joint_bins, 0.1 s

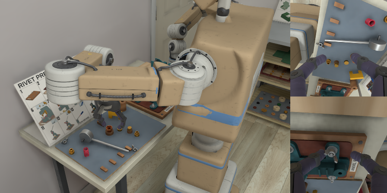R joints 85 54 -117 123 -51 -15 -19, 282 -257 57, 3 23 -97, -99 16 1, 46, tips 0 -32 146, 0 30 146. L joints 98 40 -102 125 -71 -1 6, 321 201 166, 3 -17 -98, 98 18 0, 46, tips 0 32 146, 0 -31 146. Torso joints 560. Base. Camera -170 881 853, 38 -74 -56, -89 -46 0

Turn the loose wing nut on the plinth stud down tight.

128 131 127 130 128 127 127 92 128 128 128 128 128 128 128 128 128 128 128 128 128 94 128 128 128 128 128 128 128 128 128 128
